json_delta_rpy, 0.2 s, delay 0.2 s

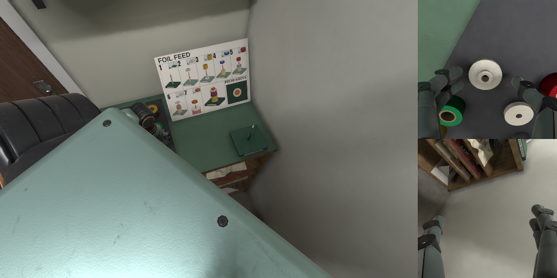R 164 -184 28, 77 36 -52, 57 -2 82, 126, tips 0 -75 146, 12 74 147, -12 74 147. L 261 460 42, 0 0 -100, -100 0 0, 74, tips 0 46 145, 12 -45 147, -12 -45 147. Base. Head 39 61. Camera 100 42 822, 37 30 -88, 63 -78 0

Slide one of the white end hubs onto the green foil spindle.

{"left": {"position": {"x": 0.4, "y": 0.0, "z": -5.4}}}
